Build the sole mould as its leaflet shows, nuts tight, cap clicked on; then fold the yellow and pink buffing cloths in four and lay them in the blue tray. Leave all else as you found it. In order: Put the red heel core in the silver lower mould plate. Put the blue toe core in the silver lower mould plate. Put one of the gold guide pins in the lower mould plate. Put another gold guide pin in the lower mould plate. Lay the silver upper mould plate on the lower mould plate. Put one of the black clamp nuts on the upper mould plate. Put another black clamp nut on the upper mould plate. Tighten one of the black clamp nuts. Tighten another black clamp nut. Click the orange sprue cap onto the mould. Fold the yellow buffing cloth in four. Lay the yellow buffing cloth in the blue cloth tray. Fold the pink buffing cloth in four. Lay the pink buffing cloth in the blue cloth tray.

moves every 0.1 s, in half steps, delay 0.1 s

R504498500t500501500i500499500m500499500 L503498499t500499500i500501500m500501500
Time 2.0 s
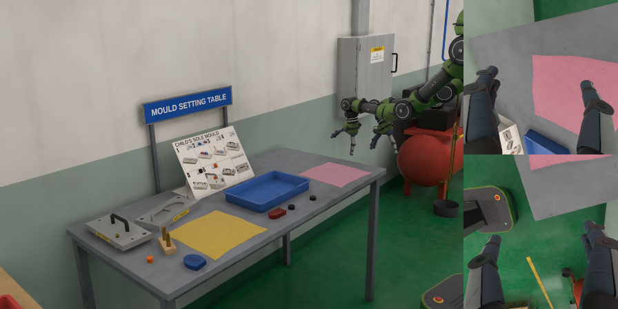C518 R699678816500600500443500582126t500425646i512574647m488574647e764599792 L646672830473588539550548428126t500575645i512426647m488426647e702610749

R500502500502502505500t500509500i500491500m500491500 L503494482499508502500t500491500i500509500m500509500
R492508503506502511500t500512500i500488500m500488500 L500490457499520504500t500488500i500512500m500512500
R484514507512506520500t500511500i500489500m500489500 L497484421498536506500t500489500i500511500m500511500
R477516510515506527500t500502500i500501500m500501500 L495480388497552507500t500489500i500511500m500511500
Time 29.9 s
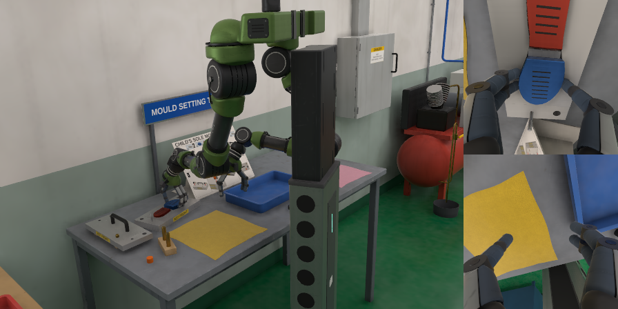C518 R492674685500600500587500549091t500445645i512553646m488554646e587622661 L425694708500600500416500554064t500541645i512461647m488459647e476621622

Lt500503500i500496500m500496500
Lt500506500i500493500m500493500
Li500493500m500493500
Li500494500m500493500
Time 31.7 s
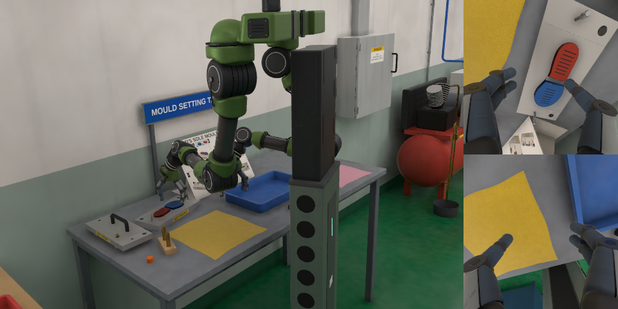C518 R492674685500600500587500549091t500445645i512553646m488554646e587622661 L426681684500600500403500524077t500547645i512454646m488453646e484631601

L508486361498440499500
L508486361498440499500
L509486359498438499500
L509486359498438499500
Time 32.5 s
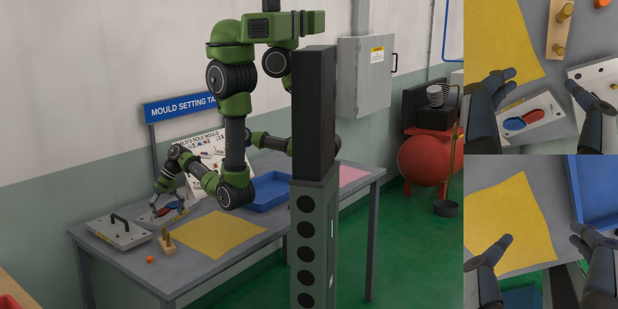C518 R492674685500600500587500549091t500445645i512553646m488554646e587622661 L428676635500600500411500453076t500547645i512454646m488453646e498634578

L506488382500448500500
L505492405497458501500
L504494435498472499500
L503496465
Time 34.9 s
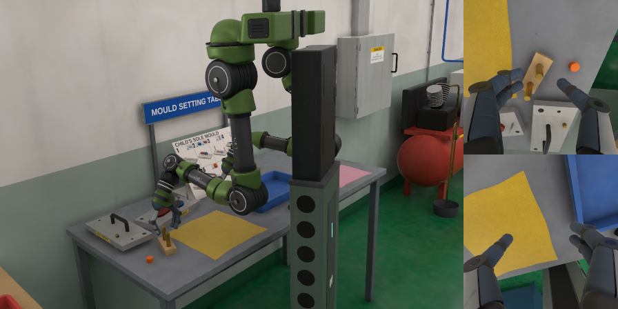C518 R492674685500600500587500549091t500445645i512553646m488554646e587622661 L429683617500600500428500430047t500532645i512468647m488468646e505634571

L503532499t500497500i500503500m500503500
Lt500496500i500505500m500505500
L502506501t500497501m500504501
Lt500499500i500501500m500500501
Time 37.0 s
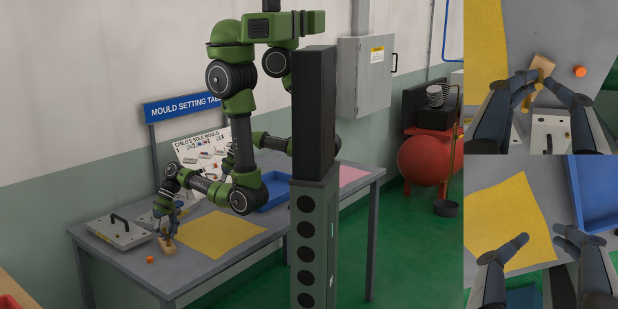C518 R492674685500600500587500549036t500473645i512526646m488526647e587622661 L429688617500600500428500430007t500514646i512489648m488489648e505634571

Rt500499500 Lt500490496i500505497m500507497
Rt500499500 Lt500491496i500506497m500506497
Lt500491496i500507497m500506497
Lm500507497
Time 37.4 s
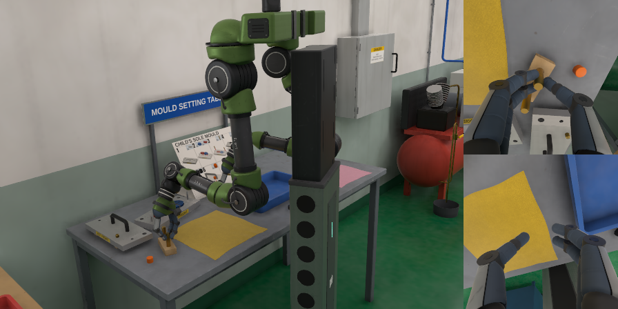C518 R492674685500600500587500549036t500473646i512526646m488526646e587622661 L429688617500600500428500430005t500511645i512489647m488490647e505634571

Lt500492497
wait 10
L501484498
L501458498
L484442491500490500500
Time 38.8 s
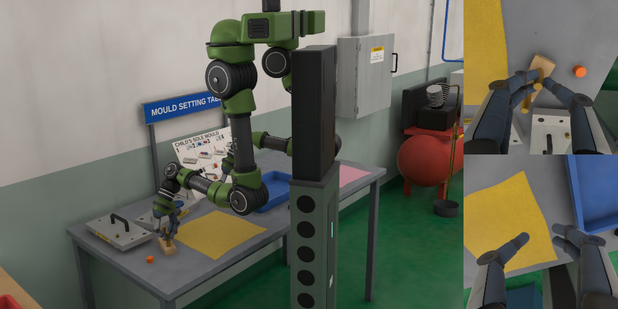C518 R492674685500600500587500549036t500473646i512526646m488526646e587622661 L429687617500600500428500430005t500511645i512489647m488490647e505634571

L457438479500472500500
L426458464500448500500
L400484454500426500500
R490500492 L386510446500410500500
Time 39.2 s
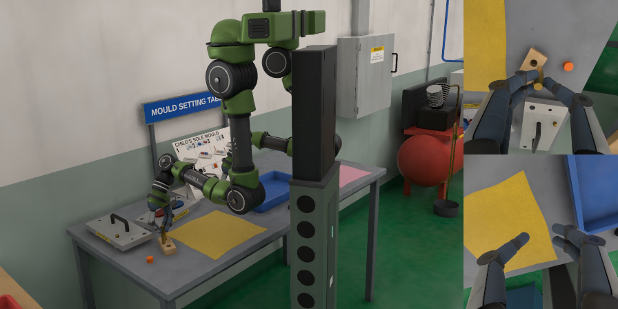C518 R493674685500600500587500549036t500473646i512526646m488526646e587622661 L422678614500600500442500419005t500511645i512489647m488490647e498634578

R472500478500498500500 L378520443499402502500
R448500458500494500500 L375522442502404505500
R426498438500492500500 L373522441506412511500
R410498423499490502500 L370520442509418516500
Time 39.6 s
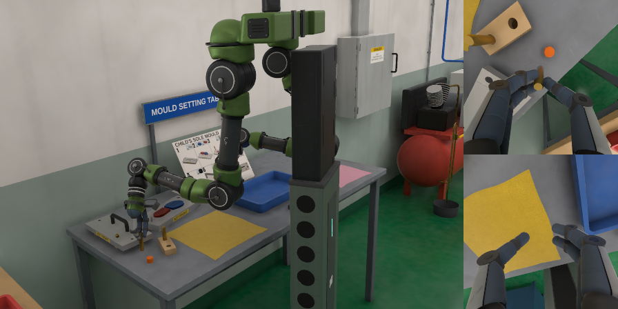C518 R487674681500600500586499550036t500473646i512526646m488526646e584625669 L401682605499600501492501400005t500511645i512489647m488490647e479632586

R402498416499490502500 L369520446510420517500
R399498413499488502500 L375520461511416515500
R397498412500488500500 L387520481515412517500
R397498412500488500500 L408520500519410516500
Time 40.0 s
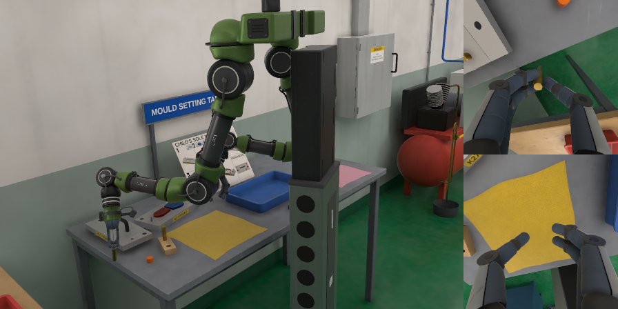C518 R471674668500600501583500556036t500473646i512526646m488526646e568631679 L379686597489599505538509408005t500511645i512489647m488490646e460627588

R397498412497488501500 L429518515524406516500
R399498413497488501500 L445514524524404510500
R398498414497488501500 L455512532520402499500
R398498414499488502500 L460510536516402491500
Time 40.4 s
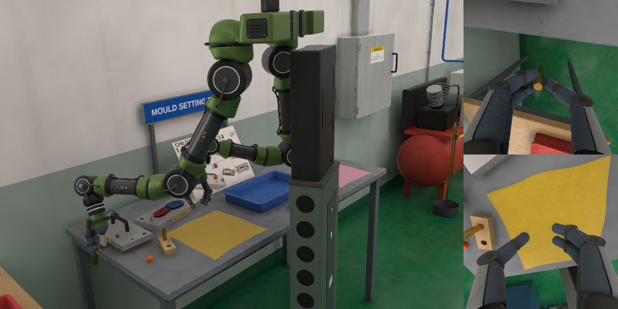C518 R453674654500600500579499561036t500473646i512526646m488526646e548634679 L367689600478597508578523442005t500511645i512489647m488490646e448620589

R398498414499490502500 L461510543515402489500
R398498416499490502500 L472500549514402493500
R401498418499490502500 L491484555512400496500
R415498427499490502500 L518462552510400497500
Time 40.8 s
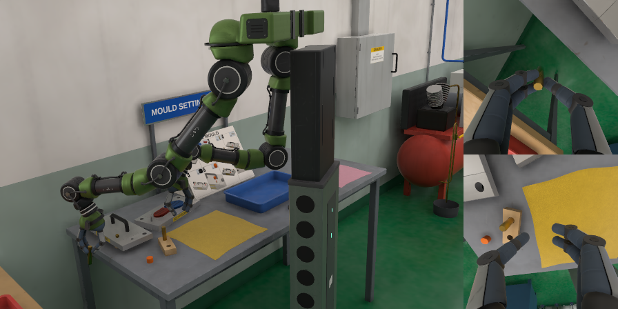C518 R435675640500600501575499566036t500473646i512526646m488526646e529633674 L360691607479598504598521495005t500511645i512489647m488490646e438613590

R435496442499492502500 L546442542508400497500
R457496461497494501500 L565430530509400495500
R478496480 L575424521512400492500
R492498493 L579422518513402484500
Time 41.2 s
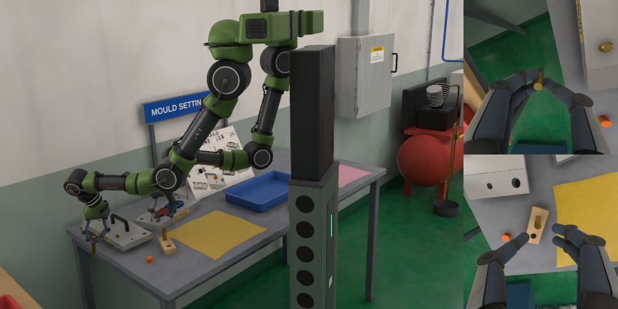C518 R424674630500600500572500569036t500473646i512526646m488526646e518630669 L366682613481598497585518550005t500511645i512489647m488490646e449621589

L580420517514406475500
L574428514514416471500
L562440512511432477500
L544458509509452484500
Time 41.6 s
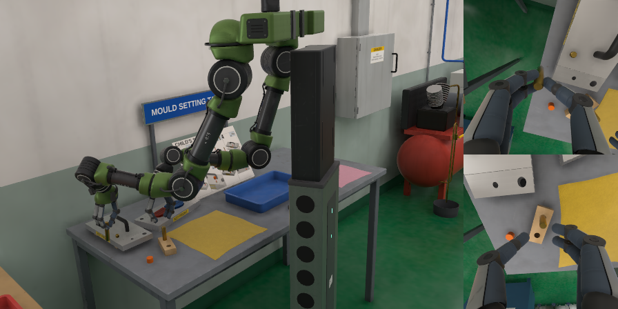C518 R423674630500600500572500570036t500473646i512526646m488526646e518630669 L379670616495600498550505587005t500511645i512489647m488490646e458626586

hold
Li500508497m500506498
hold
hold
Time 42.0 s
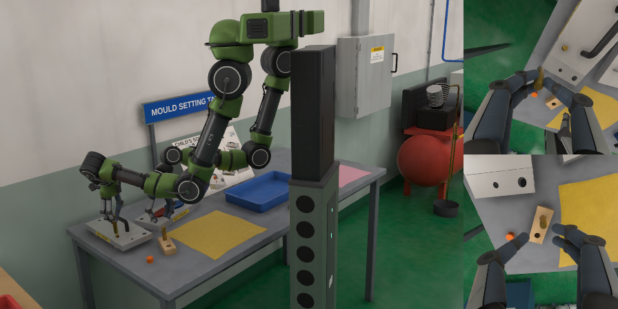C518 R423674630500600500572500570036t500473646i512526646m488526646e518630669 L383666617500600500536500593005t500511645i512489647m488490647e461627585

hold
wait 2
R505498504 L504496500
hold
hold
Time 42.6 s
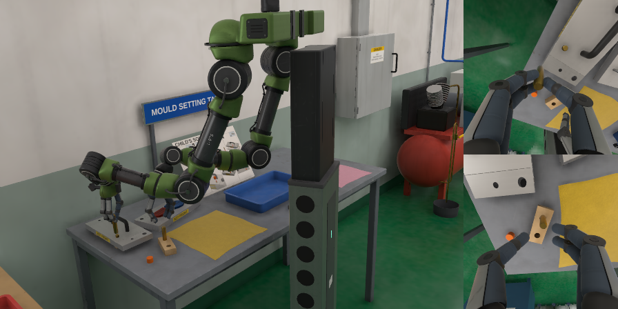C518 R424674630500600500572500570036t500473646i512526646m488526646e518630669 L383666617500600500536500593005t500511645i512489647m488490647e461627585

hold
hold
R506516502
R507534503
R507552503
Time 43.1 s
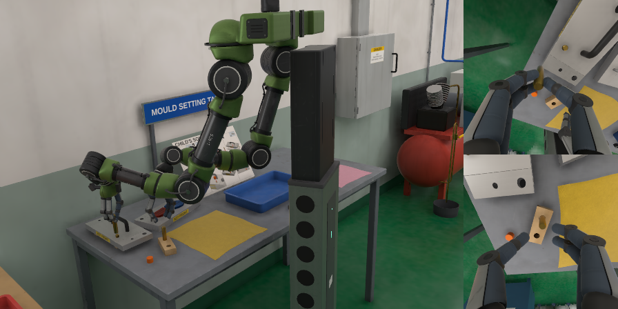C518 R424676630500600500572500570036t500473646i512526646m488526646e519630670 L383666617500600500536500593005t500511645i512489647m488490647e461627585

R505556504
R504554501
R504546501
R504532501
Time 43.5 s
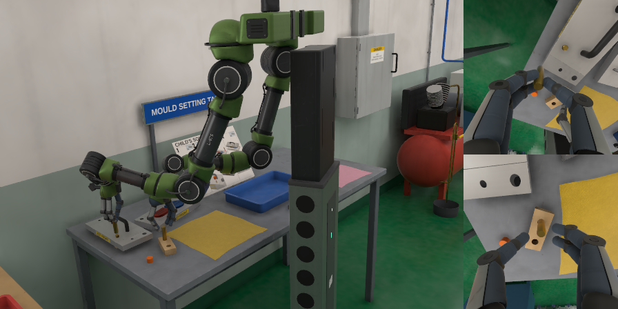C518 R424685630500600500572500570036t500473646i512526646m488526646e519630670 L383666617500600500536500593005t500511645i512489647m488490647e461627585

hold
hold
hold
hold
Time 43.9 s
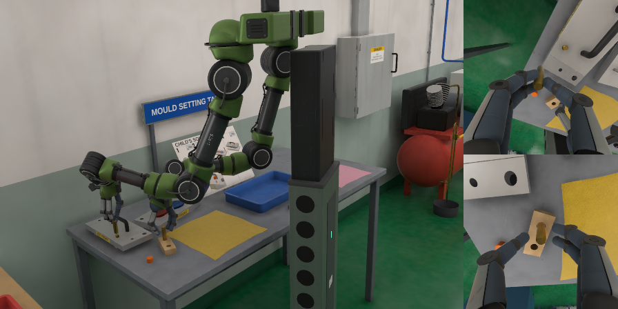C518 R424688630500600500572500570036t500473646i512526646m488526646e519631670 L383666617500600500536500593005t500511645i512489647m488490647e461627585

R500502500t500505500i500496500m500495500
R501506498
Rt500505500i500496500m500495500
Rt500505500i500496500m500495500
Rt500505500i500496500m500495500
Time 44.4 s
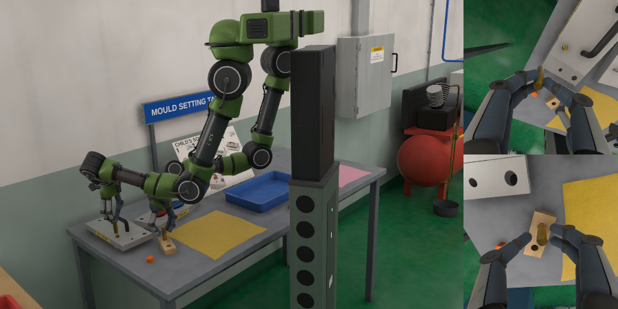C518 R424689630500600500572500570026t500478646i512522646m488521646e519630670 L383666617500600500536500593005t500511645i512489647m488490647e461627585

Rt500505500i500496500m500495500
Rt500505500i500496500m500495500
Rt500505500i500496500m500495500
Rt500505500i500496500m500495500
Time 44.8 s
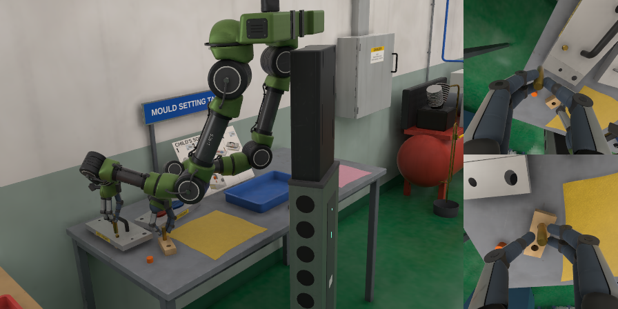C518 R424689630500600500572500570015t500484646i512517646m488515647e519630670 L383666617500600500536500593005t500511645i512489647m488490647e461627585

Rt500505500i500496500m500495500
Rt500505500i500496500m500495500
Rt500501500i500496500m500498500
Rt500503499i500499500m500498499
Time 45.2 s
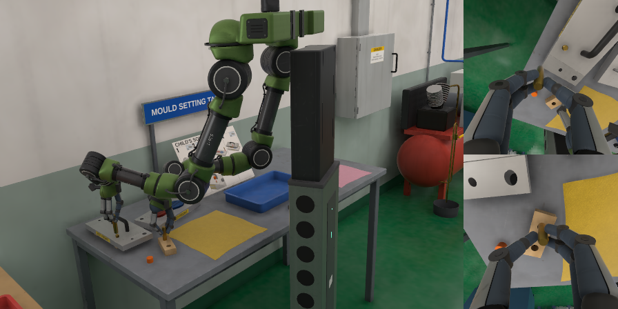C518 R424689630500600500572500570007t500488646i512514647m488511647e519630670 L383666617500600500536500593005t500511645i512489647m488490647e461627585

Rt500506497i500497498m500496498
Rt500510495i500495497m500494497
R502496501t500509496i500494497 L504496506
R502474501i500493498m500494498 L507486524500502500500
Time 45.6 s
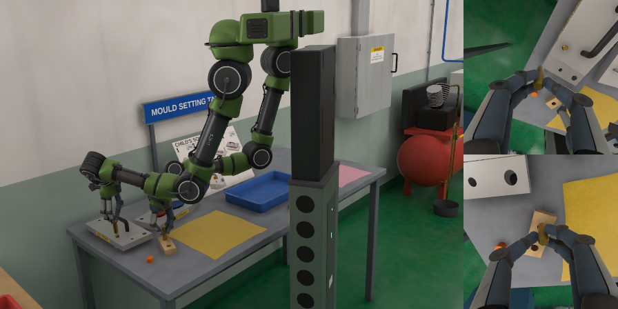C518 R424689630500600500572500570005t500490645i512514646m488511646e519630670 L383666617500600500536500593005t500511645i512489647m488490647e461627585

R502450505 L511476549500506500500
R502430527502502501500 L517466582500510500500
R504426555500504500500 L521466610500512500500t500493497i500509496m500507497
R504442592500508500500 L524472628500514500500
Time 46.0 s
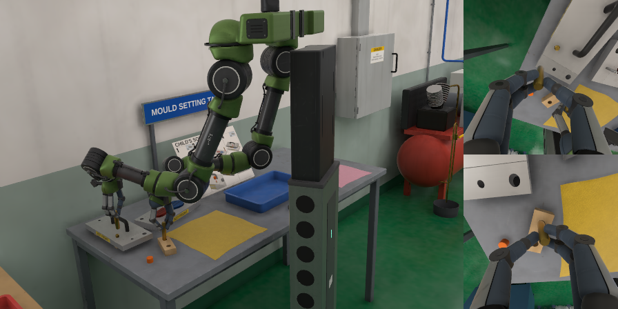C518 R424681632500600500572500569005t500490645i512513646m488511647e520631671 L385663625500600500539500592005t500511645i512489647m488490647e459626589

R505466616500510500500 L525480637500516500500
R504484631500512500500 L526488640500516500500
R504492635500514500500 L526494640500516500500
R504492637500514500500 L527506638502516501500
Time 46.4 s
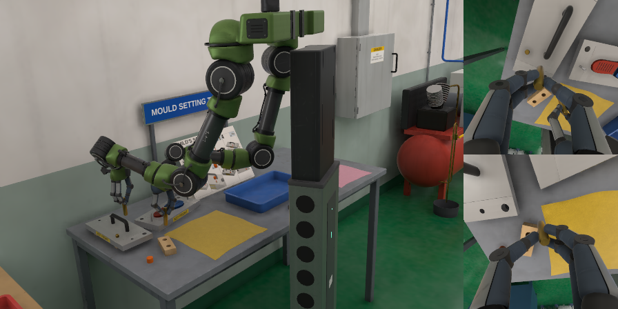C518 R424676651500600499576501565005t500490645i512513646m488511647e523632676 L388660648500600500547500588005t500512645i512489646m488490646e456623598

R506494638502514501500 L527522633502516501500
R506494638503514499500 L523544621502516501500
R506494636503514499500 L519558604502514501500
R504492635500514500500 L515560577500512500500
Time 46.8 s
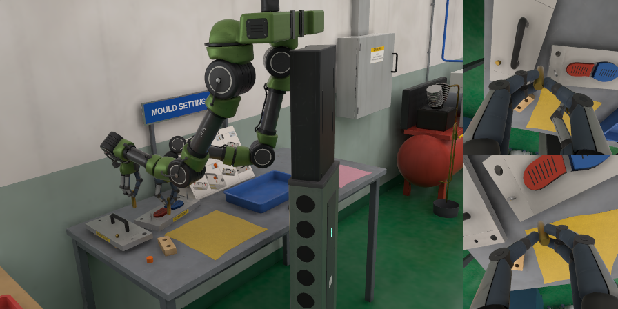C518 R425675674500600500581500559005t500490645i512513646m488511647e525632680 L392665669500600500555500584005t500512645i512489646m488490646e454619608

R504492635500514500500 L512552552
R504494637502514501500 L508542529502504501500
R504494635502514501500 L507534514
R504494635503514499500 L505522504
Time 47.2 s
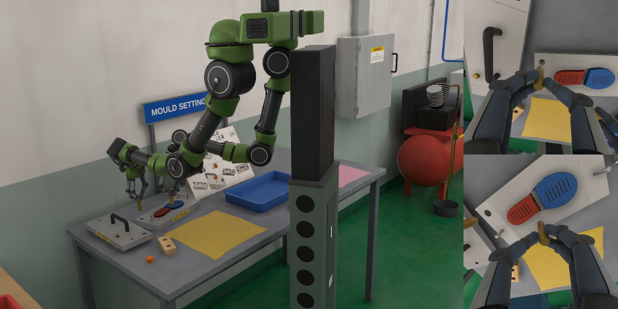C518 R425674696500600499585501552005t500490645i512513646m488511647e523632685 L394674678500600500558500581005t500512645i512489646m488490646e453617612

R505492633501514498500 L502512501
R504492631502514501500
R504494620502514501500
R504496598502510501500
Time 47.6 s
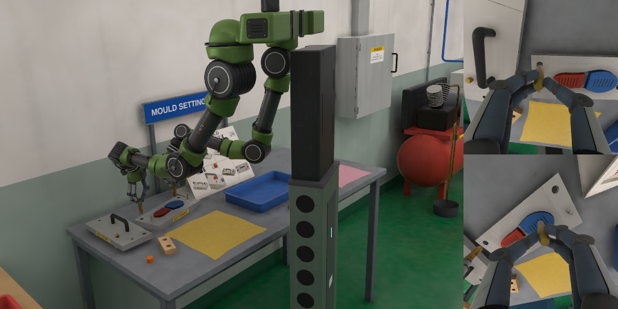C518 R426673719500600499589500545005t500490645i512513646m488511647e519630691 L394676679500600500559500581005t500512645i512489646m488490646e453617612

R504500572500508500500
R504508545
R503516525t500506498i500493497m500493497
R503514510502500501500
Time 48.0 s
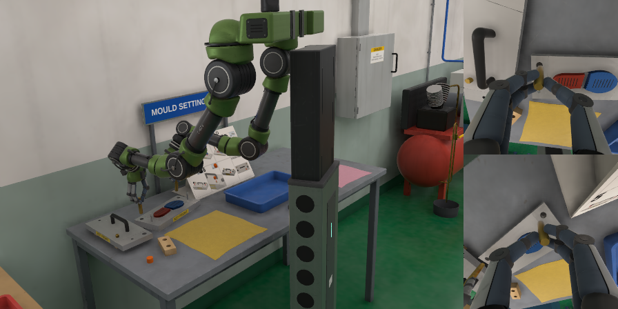C518 R426675731500600499591501541005t500490645i512513646m488510647e517629695 L394676679500600500559500581005t500512645i512489646m488490646e453617612

R503510503
hold
hold
R501498498
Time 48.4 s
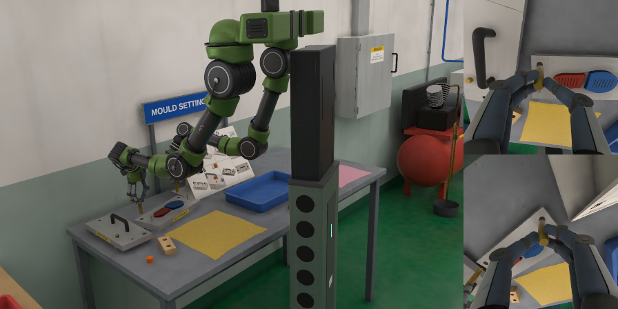C518 R426676732500600500591500541005t500489645i512513646m488510646e517629695 L394676679500600500559500581005t500512645i512489646m488490646e453617612

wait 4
R501498496 L501496496
hold
hold
hold
R501514496501500498500 L501514496
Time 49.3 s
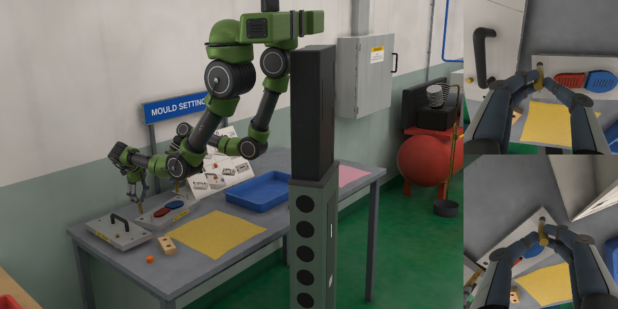C518 R426676732500600500591500541005t500489645i512513646m488510646e517629695 L394676679500600500559500581005t500512645i512489646m488490646e453617612

R502530494501500496500 L502526494
R502534494 L502532494
R503528497503500497500 L501524496499500502500
R503520497 L501518496
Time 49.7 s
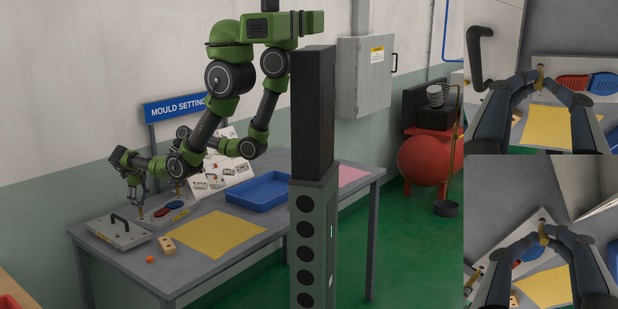C518 R426681731502600501591498541005t500489645i512513646m488510646e517629694 L394681678500600500559500581005t500512645i512489646m488490646e453617612

R503518497 L503516499
R503520497 L503518497
R503524499 L503524499
R501528498 L501528498
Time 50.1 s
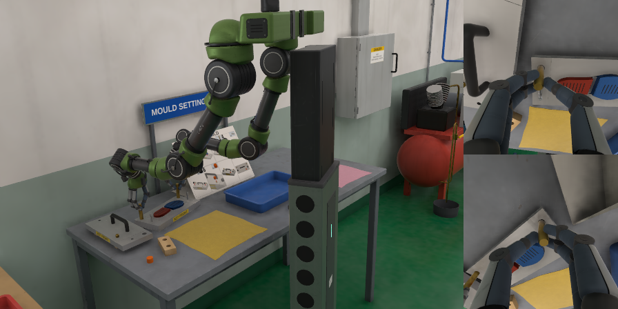C518 R427685731502600501591498541005t500489645i512513646m488510646e517629694 L394684678500600500559500581005t500512645i512489646m488490646e453617612

R501530498 L501530498
R501522498 L501520498
R501512498 L501512496
hold
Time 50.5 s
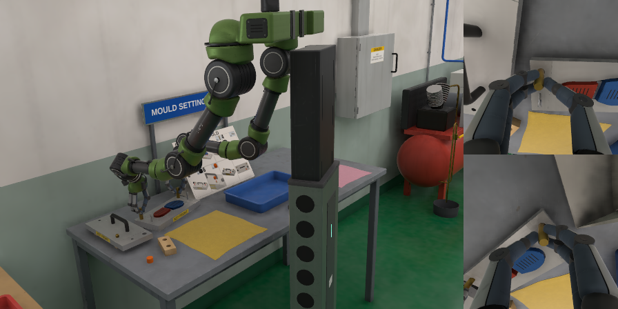C518 R426689731502600502591498541005t500489645i512513646m488510646e517629694 L394688678500600500559500581005t500512645i512489646m488491646e452616613

hold
hold
hold
Rt500506498i500496499m500496499 Lt500494498i500505498m500504499
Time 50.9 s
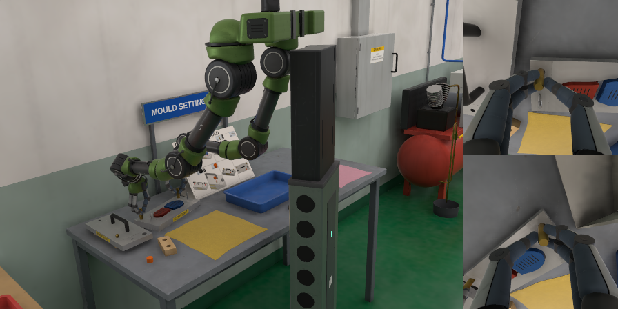C518 R426689731502600502591498541005t500489645i512513646m488510646e517629694 L394688678500600500559500581005t500512645i512490646m488491646e452616613

R503502499t500502499i500498499m500499499 Lt500498499i500502499m500501499
Rt500499500i500501500m500501500 L501502496t500501500i500499500m500499500
Rt500498500i500502500m500502500 Lt500502500i500498500m500498500
Rt500497500i500503500m500503500 Lt500503500i500496500m500496500
Rt500496500i500504500m500505500 Lt500504500i500495500m500495500
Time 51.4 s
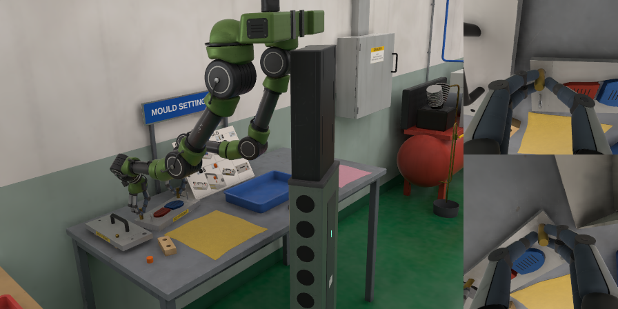C518 R426690731502600502591498541009t500487645i512515646m488511646e517629694 L394689678500600500559500581009t500515645i512488646m488489646e452616613

Rt500486500i500514500m500513500 L503498499t500512500i500487500m500486500
Rt500482500i500517500m500518500 Lt500517500i500483501m500482501
Ri500512500 Lt500513500m500485500
Rm500509500 Lm500491500
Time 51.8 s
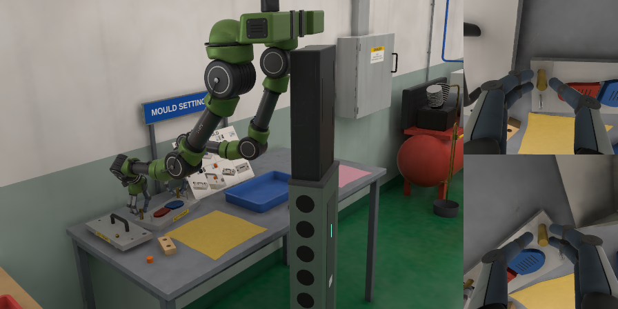C518 R426690731502600502591498541036t500473646i512528646m488525646e517629694 L394689678500600500559500581036t500528646i512475646m488475647e452616612

R501498498
hold
hold
hold
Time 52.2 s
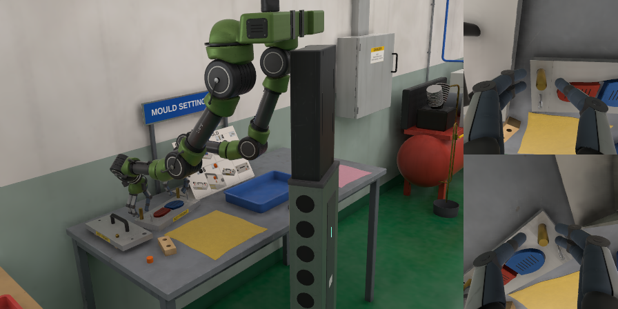C518 R426690731502600502591498541046t500468645i512531646m488530646e517629694 L394689678500600500559500581045t500532645i512470647m488470647e452616613

R501494498 L501494498
R503472499 L501476498
R505444498 L500452496
R523416492504492501500 L493428486497502501500
R548402482509480504500 L481416473495504502500
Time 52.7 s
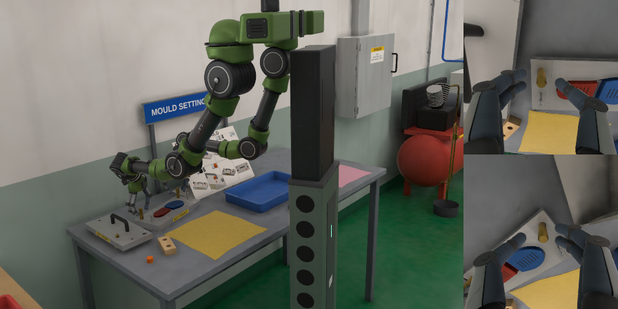C518 R427685731502600502591498541046t500468645i512531646m488531646e518629694 L393685678500600500559500581045t500532645i512470647m488469647e453617612

R583412470519458507500 L459432447487510510500
R610428462528438511500 L442460425481518516500
R627444456533424515500 L430484412477522519500
R634450456533418520500 L430494412475522520500
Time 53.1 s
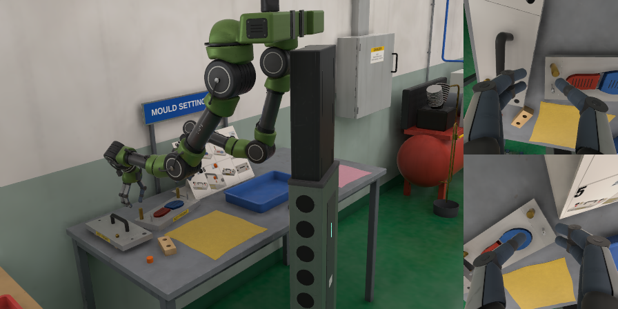C518 R440671727495599513579496562046t500468645i512531646m488531646e532633686 L386675669493600493563510577045t500532645i512470647m488469647e450616610

R639454458531416525500 L442498425478518517500
R641460465528416526500 L458498444483514515500
R637480486529416520500 L475498466490510509500
R628504508532420511500
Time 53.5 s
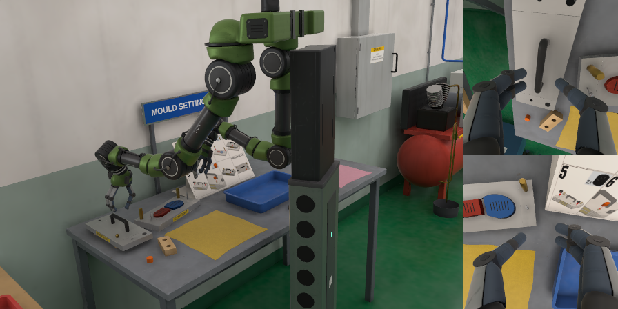C518 R464663721470593523538489592046t500468645i512531646m488531646e552634672 L376674657482597483570525567045t500532645i512470647m488469647e447615609

R603538539546426499500 L496498494
R577562561558432489500
R557576574561432477500
R553576579556428468500
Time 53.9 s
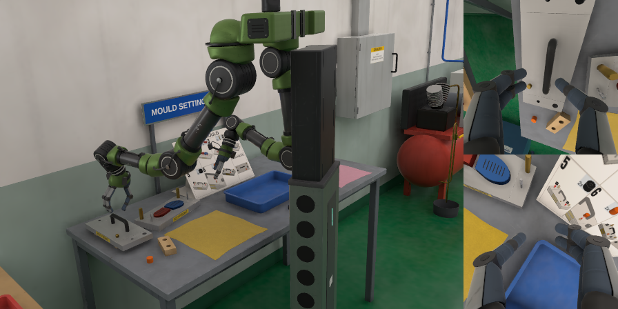C518 R478669727461586533504466594046t500468645i512531646m488531646e558632664 L375674656481597482570526566045t500532645i512470647m488469647e447614609

R567568574546424465500
R590556566537424467500
R616534548533424472500
R635516530527426474500
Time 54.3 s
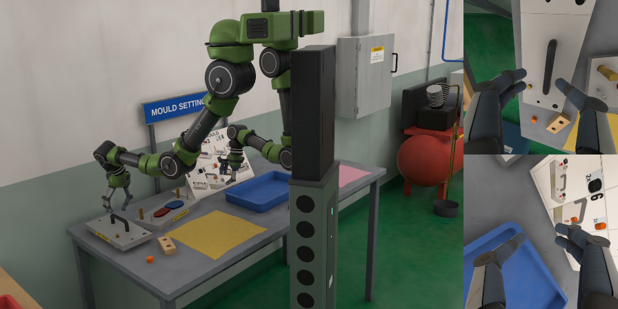C518 R489679740461583539459446574046t500468645i512531646m488531646e556632662 L375674656481597482570526566045t500532645i512470647m488469647e447614609

R646500513518424466500
R646490506506424453500
R646486502499424442500
R644484501495424438500
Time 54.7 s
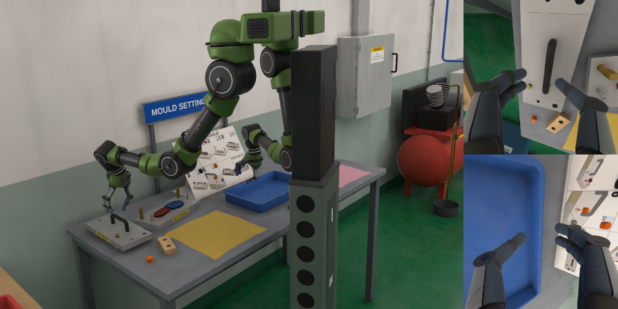C518 R512679742462588529423452543046t500468645i512531646m488531646e555631655 L375674656481597482570526566045t500532645i512470647m488469647e447614609

R645488497488430437500
R645492493481438439500
R644498484473462448500
R643504475471488460500
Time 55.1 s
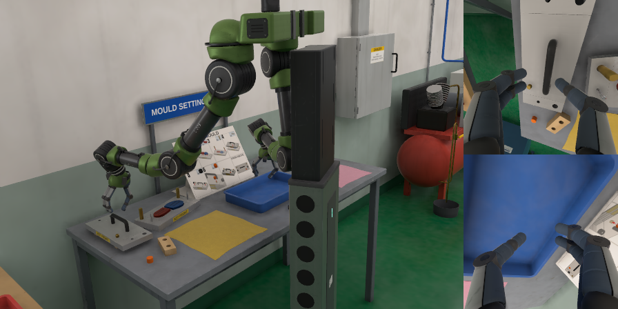C518 R535678742485598512402484511046t500468645i512531646m488531646e551631655 L375674656481597482570526566045t500532645i512470647m488469647e447614609

R643510464475516475500
R641518455486536486500
R636526444494548493500
R631530436497554497500
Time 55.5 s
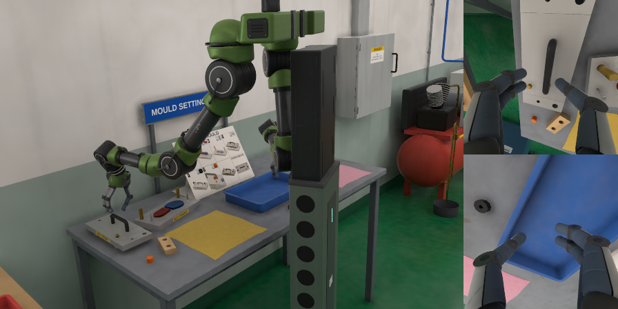C518 R559680736499600500402499520046t500468645i512531646m488531646e544631652 L375674656481597482570526566045t500532645i512470647m488469647e447614609

R625534429499554497500
R618536431499552497500
R597534440499544497500
R574526454499534497500
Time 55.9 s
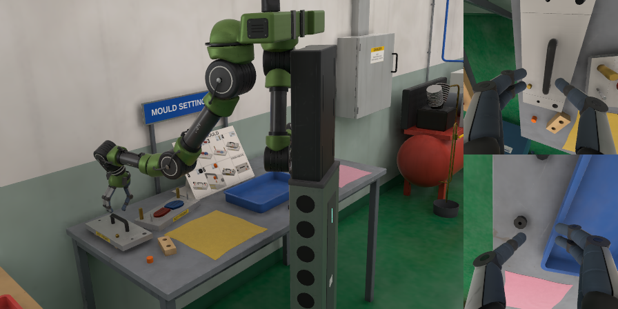C518 R579685725499600500412499548046t500468645i512531646m488531646e534630652 L375674656481597482570526566045t500532645i512470647m488469647e447614609

R546518471499520497500
R526508484501510498500
R511504494
hold
